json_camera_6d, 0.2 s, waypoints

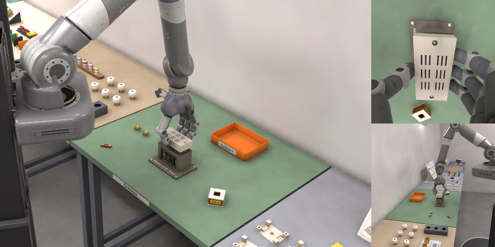R -35 47 1854, -5 86 52, 74 -32 60, 53, tips 0 -39 175, 30 37 178, 0 37 178, -30 37 178. Base. Camera 1123, 4 -85 -52
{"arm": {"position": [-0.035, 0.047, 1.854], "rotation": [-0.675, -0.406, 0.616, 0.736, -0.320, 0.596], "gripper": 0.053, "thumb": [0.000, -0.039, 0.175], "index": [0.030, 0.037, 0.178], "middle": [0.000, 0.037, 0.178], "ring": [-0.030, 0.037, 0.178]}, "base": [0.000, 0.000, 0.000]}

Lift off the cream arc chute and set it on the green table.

{"arm": {"position": [-0.033, 0.025, 1.841], "rotation": [-0.675, -0.407, 0.615, 0.736, -0.319, 0.597], "gripper": 0.038, "thumb": [0.000, -0.027, 0.173], "index": [0.030, 0.030, 0.177], "middle": [0.000, 0.030, 0.177], "ring": [-0.030, 0.030, 0.177]}, "base": [0.000, 0.000, 0.000]}
